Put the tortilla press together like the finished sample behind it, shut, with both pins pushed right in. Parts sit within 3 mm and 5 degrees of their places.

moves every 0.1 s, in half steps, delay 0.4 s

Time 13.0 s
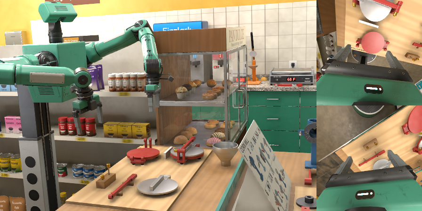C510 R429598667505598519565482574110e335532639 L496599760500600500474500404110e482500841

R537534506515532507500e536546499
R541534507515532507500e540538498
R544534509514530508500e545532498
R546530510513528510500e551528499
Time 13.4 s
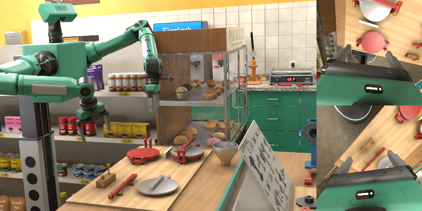C510 R435606665509595531583476551110e338542638 L496599760500600500474500404110e482500841

R548528511511528509500e553522500
R549526509508526510500e555518500
R547522508506524511500e559510500
R548518506504524511500e556504501
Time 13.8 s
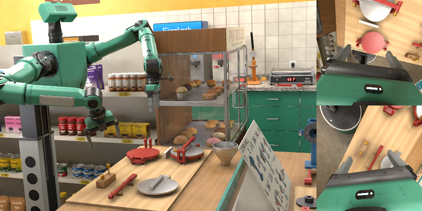C510 R445614666511591540594477526110e346550638 L496599760500600500474500404110e482500841

R549512504502524510500e558498502
R546510501500522511500e560492503
R544506496498520510500e557490504
R540502494497520507500e553486504
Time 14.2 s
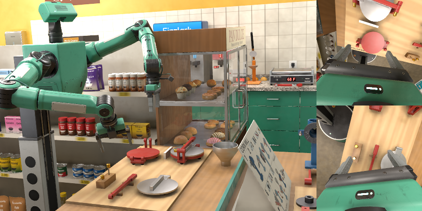C510 R456621668511589544599485506110e358553638 L496599760500600500474500404110e482499841

R537498490497518507500e550484505
R534496487495516506500e546480505
R530494487493516506500e541480505
R525490487493516506500e537480506
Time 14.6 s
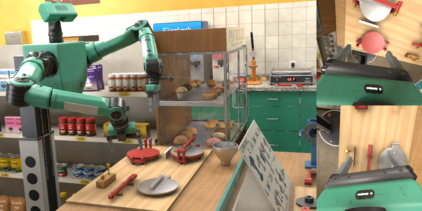C510 R467624668511590543599493489110e370551638 L496599760500600500474500404110e482499841

R524490486494514504500e532480506
R519490487495510502500e526482505
R517490488495508502500e528490506
R512492492497506503500e522492505
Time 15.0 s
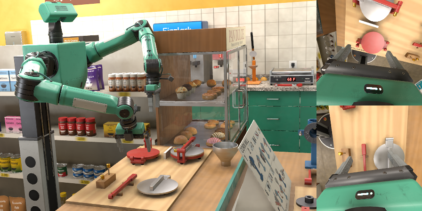C510 R475624664511592538597498476110e378546639 L496599760500600500474500404110e482499841

R507492494497506501500e518492504
R503494499
hold
hold
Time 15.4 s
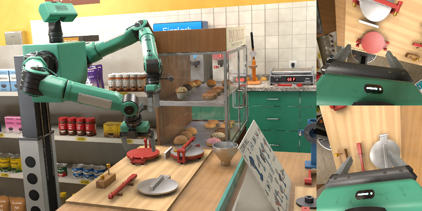C510 R479622661512594533595500467110e383542640 L496599760500600500474500404110e482499841

hold
hold
hold
hold
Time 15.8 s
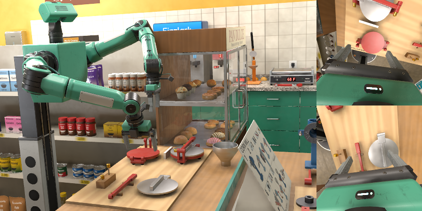C510 R481621660512594532594500465110e385541640 L496599760500600500474500404110e482499841

R496496505
hold
R498496504
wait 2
R514512498500500500460 L512486488
R534528493500500500460 L528474473
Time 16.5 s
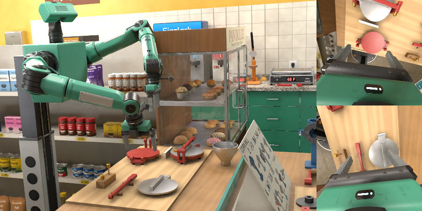C510 R481621660512594532594500465110e384541640 L496599760500600500474500404110e482499841

R556546488500500500464 L540466461
R566558484 L546458455
R557562486 L546448457e493506457
R539556491 L541440463e489498460
R519540497 L533430471e489496466
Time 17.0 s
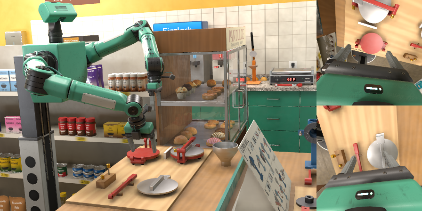C510 R484624659512594532594500465074e389543642 L499596757500600500474500404110e482500839

R504524502 L531426479e489496471
R499510502 L528422486e489492475
R497502501 L523422493e487488479
R499500502 L524418495e485486480
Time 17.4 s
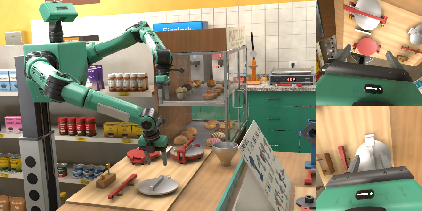C510 R497638656511594533594501465060e404551649 L509586747500600500474500403110e481501831

L521418496
L521418496
L519424497
L515438500
